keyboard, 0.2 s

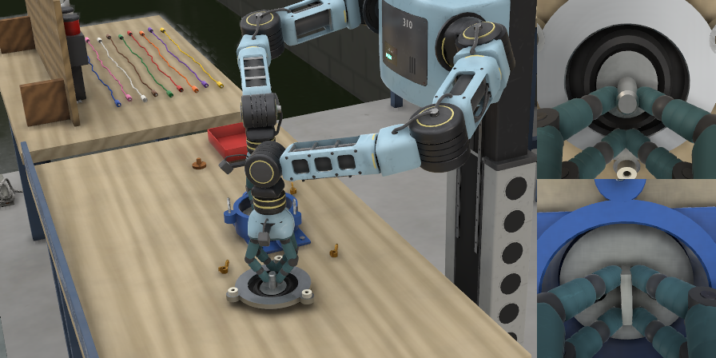R -60 856 1679, 0 100 0, -33 0 94, 2, tips 19 -9 130, 19 9 130, -19 10 131, -19 -9 131. L -44 870 1447, 0 100 0, -99 0 16, 8, tips 19 13 130, 19 -12 130, -19 -5 130, -19 4 130. Base. Camera 907, -3 42 90, 100 6 0

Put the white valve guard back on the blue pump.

R> thumb 0 -11 4 index 0 17 8 middle 0 18 8 ring 0 -17 8 L> r3 s1 x8
